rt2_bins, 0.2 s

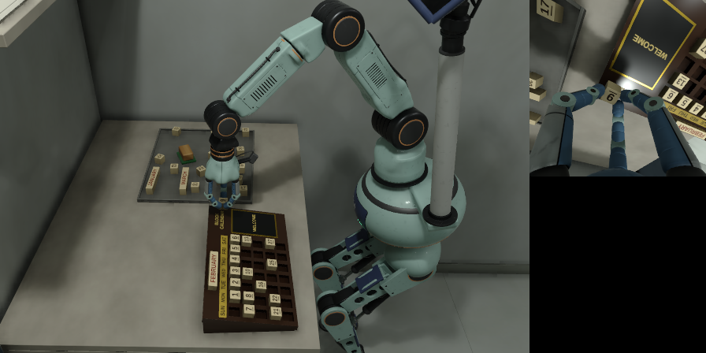R 461 151 97, 2 2 -100, 7 100 2, 19, tips 0 -29 148, 9 6 148, -9 6 148. Base. Camera 443 1186 960, -7 -80 -60, -100 7 2

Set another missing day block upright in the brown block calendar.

0 119 167 131 130 127 131 248 128 128 128 128 128 128 128 128 128 128 128 128
